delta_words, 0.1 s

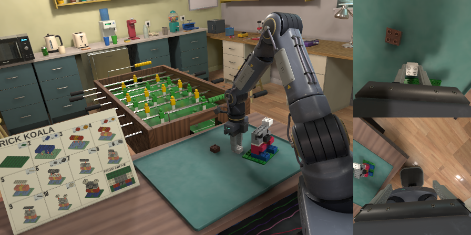R 643 263 868, 0 100 0, 96 0 -28, 110. L 189 613 1015, 0 100 0, 69 0 72, 30. Base. Camera 642, -4 41 91, 100 10 0

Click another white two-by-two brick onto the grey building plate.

R right 0 tipaway 0 L right 1 up 11 away 1 tipaway 0 close 30 B500500500
